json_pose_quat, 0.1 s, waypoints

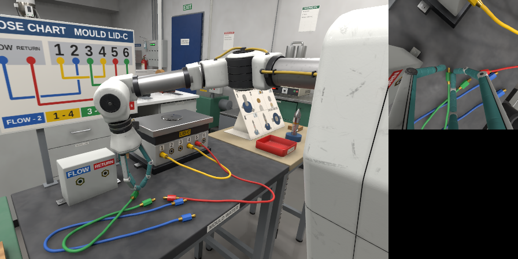R 567 55 39, 7 -22 -97, -95 -30 0, 16, tips 0 -29 200, 6 3 200, -6 4 200. Base. Camera -15 268 429, 77 -55 -32, -57 -82 4
{"arm": {"position": [0.567, 0.055, 0.039], "rotation": [0.070, 0.801, -0.587, 0.095], "gripper": 0.016, "thumb": [0.000, -0.029, 0.200], "index": [0.006, 0.003, 0.200], "middle": [-0.006, 0.004, 0.200]}, "base": [0.000, 0.000, 0.000]}

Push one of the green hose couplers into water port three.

{"arm": {"position": [0.557, 0.067, 0.047], "rotation": [0.102, 0.834, -0.516, 0.167], "middle": [-0.005, 0.003, 0.200]}, "base": [0.000, 0.001, 0.000]}
